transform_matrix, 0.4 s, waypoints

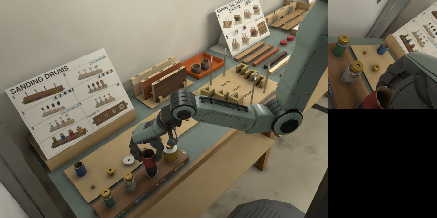R 393 407 118, 1 1 -100, 84 54 1, 37, tips 20 28 148, 30 84 150, 8 84 150, -14 51 67. Base. Camera -126 736 815, 60 -49 -63, -68 -72 -9
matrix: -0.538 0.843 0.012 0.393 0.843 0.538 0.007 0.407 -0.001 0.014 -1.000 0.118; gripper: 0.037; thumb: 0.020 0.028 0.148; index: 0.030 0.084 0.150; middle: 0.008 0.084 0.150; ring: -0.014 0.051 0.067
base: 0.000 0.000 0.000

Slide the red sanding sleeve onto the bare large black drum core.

matrix: -0.428 0.904 0.019 0.393 0.904 0.428 0.001 0.407 -0.007 0.018 -1.000 0.114; gripper: 0.023; thumb: 0.020 0.037 0.146; index: 0.030 0.080 0.149; middle: 0.008 0.079 0.149
